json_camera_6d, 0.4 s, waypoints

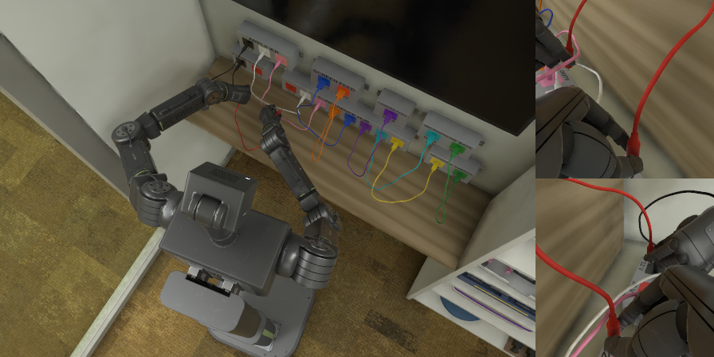R 32 -225 1691, 53 -38 76, -78 -56 26, 1, tips 14 29 104, 14 48 106, 6 38 53, -8 36 47, -18 35 43. L -86 -311 1730, 15 -48 87, -89 -45 -9, 0, tips 12 -32 104, 13 -50 106, 6 -38 53, -8 -36 47, -18 -35 43. Base. Camera 2504, -7 -34 -94
{"right": {"position": [0.032, -0.225, 1.691], "rotation": [-0.323, 0.734, 0.597, -0.784, -0.561, 0.265], "gripper": 0.001, "thumb": [0.014, 0.029, 0.104], "index": [0.014, 0.048, 0.106], "middle": [0.006, 0.038, 0.053], "ring": [-0.008, 0.036, 0.047], "little": [-0.018, 0.035, 0.043]}, "left": {"position": [-0.086, -0.311, 1.730], "rotation": [-0.433, 0.755, 0.492, -0.889, -0.448, -0.094], "gripper": 0.000, "thumb": [0.012, -0.032, 0.104], "index": [0.013, -0.050, 0.106], "middle": [0.006, -0.038, 0.053], "ring": [-0.008, -0.036, 0.047], "little": [-0.018, -0.035, 0.043]}, "base": [0.000, 0.000, 0.000]}

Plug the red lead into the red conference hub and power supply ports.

{"right": {"position": [0.058, -0.290, 1.706], "rotation": [-0.289, 0.775, 0.562, -0.844, -0.483, 0.231], "gripper": 0.000, "thumb": [0.015, 0.045, 0.099], "index": [0.016, 0.033, 0.100], "middle": [0.006, 0.038, 0.053], "ring": [-0.008, 0.036, 0.047], "little": [-0.018, 0.034, 0.044]}, "left": {"position": [-0.058, -0.356, 1.740], "rotation": [-0.560, 0.597, 0.574, -0.787, -0.599, -0.146], "gripper": 0.000, "thumb": [0.014, -0.047, 0.098], "index": [0.016, -0.034, 0.099], "middle": [0.005, -0.038, 0.054], "ring": [-0.009, -0.036, 0.047], "little": [-0.018, -0.035, 0.043]}, "base": [0.000, 0.000, 0.000]}
